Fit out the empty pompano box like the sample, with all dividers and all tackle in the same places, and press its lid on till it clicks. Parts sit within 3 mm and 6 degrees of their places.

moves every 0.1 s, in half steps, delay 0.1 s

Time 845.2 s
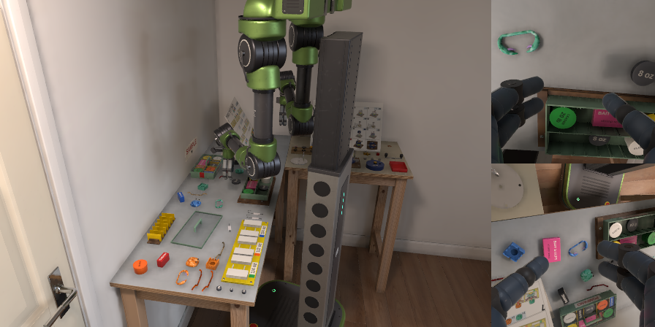C524 R547655721493594467481466408048t500467645i512532646m488532647e558631645 L477688640500600501519499598058t500538645i512463646m488463646e510631544

L503500512498500502500 B514449500
B513452501
B511459501
B508470500
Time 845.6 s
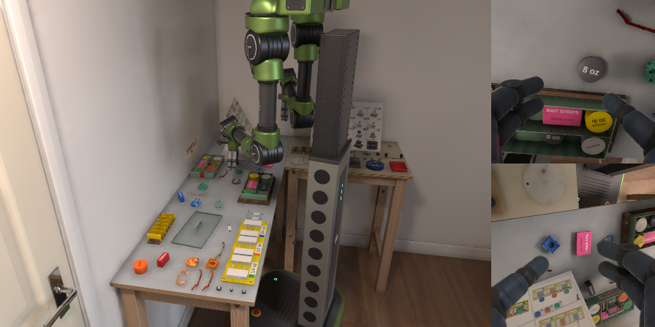C524 R552657747493594466482465408048t500467645i512532646m488532647e562631667 L482689665500600500519501598058t500538645i512463646m488463646e514631566

B505484500
hold
hold
hold
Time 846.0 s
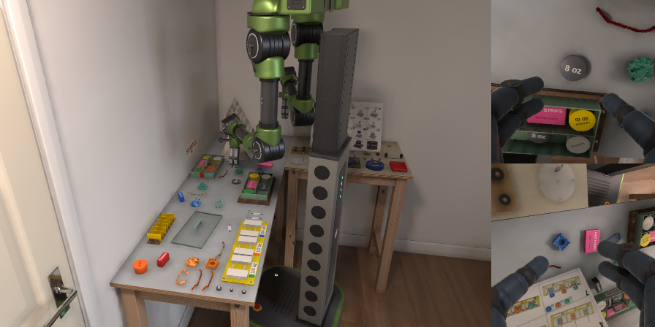C524 R553656751493594466482465408048t500467645i512532646m488532647e564631675 L483688670500600500519500598058t500538645i512463646m488463646e516631574

hold
L503500506
R503502506
hold
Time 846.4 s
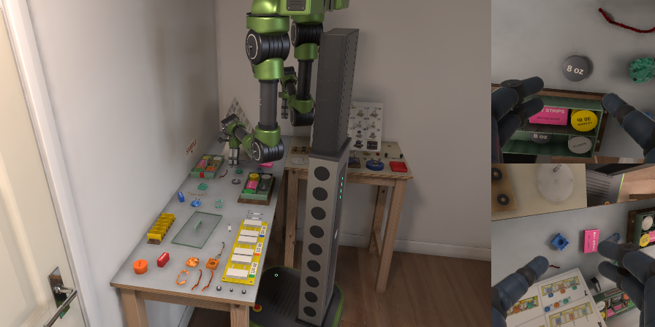C524 R553656751493594466482465408048t500467645i512532646m488532647e564631675 L483688670500600500519500598058t500538645i512463646m488463646e516631574

hold
hold
L500522496
L500546498
